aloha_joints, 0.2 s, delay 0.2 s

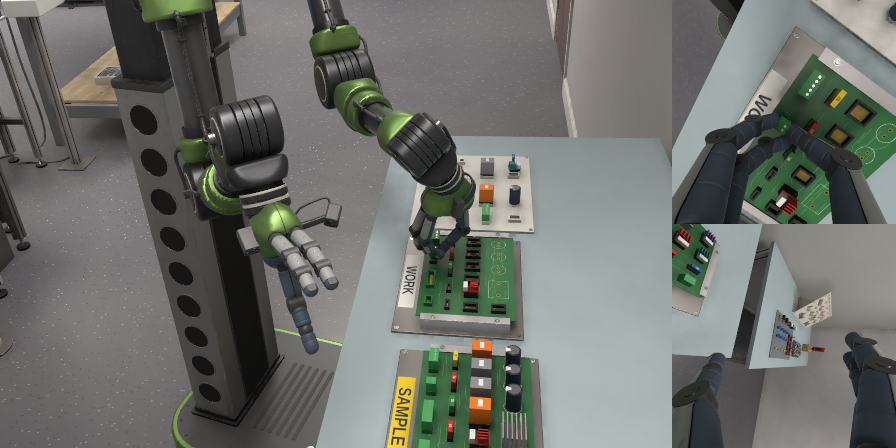R joints 44 6 129 1 -109 -1, 460 -582 257, 67 -62 -41, 30 -28 91, 126, tips 0 -75 146, 12 74 147, -12 74 147. L joints -48 29 70 -35 -104 -101, 470 -140 49, -18 4 -98, 74 67 -11, 0, tips 0 9 144, 12 -13 147, -12 1 142. Torso joints 693. Base. Camera 775 -1138 787, -37 75 -54, 91 40 -8
[-0.836, 0.510, 1.221, -0.614, -1.818, -1.756, 0.00, 0.000, 0.009, 0.144, 0.012, -0.013, 0.147, -0.012, 0.001, 0.142, 0.767, 0.104, 2.248, 0.009, -1.898, -0.010, 1.00, 0.000, -0.075, 0.146, 0.012, 0.074, 0.147, -0.012, 0.074, 0.147, 0.693, 0.000, 0.000, 0.000]

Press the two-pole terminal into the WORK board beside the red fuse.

[-0.837, 0.502, 1.184, -0.608, -1.781, -1.729, 0.00, 0.000, -0.004, 0.138, 0.012, 0.006, 0.138, -0.012, 0.006, 0.140, 0.767, 0.105, 2.246, 0.010, -1.898, -0.009, 1.00, 0.000, -0.075, 0.146, 0.012, 0.074, 0.147, -0.012, 0.074, 0.147, 0.693, 0.000, 0.000, 0.000]
